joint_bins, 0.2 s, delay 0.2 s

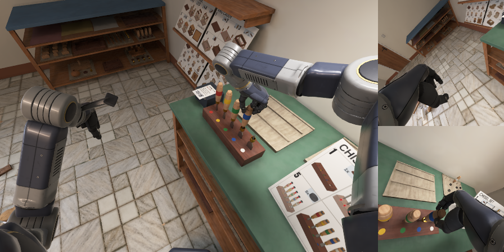R joints 13 97 -108 58 77 -103 127, 594 -196 222, -2 0 -100, 8 -100 0, 19, tips 16 29 124, 25 63 125, 7 63 125, -10 43 56, -22 42 51. L joints 53 41 -47 118 18 -110 33, 460 309 243, 0 0 -100, -91 -42 0, 17, tips 15 -25 125, 15 -69 126, 6 -43 74, -10 -41 66, -21 -39 59. Torso joints 611. Base. Camera 112 4 688, 65 3 -76, 4 -100 0

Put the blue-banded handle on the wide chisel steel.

128 123 127 127 125 131 130 11 127 121 130 129 131 129 128 131 130 128 128 128 128 128 128 128 128 128 128 128 128 128 44 128 128 128 128 128 128 128 128 128 128 128 128 128 128 128 128 128 128 128
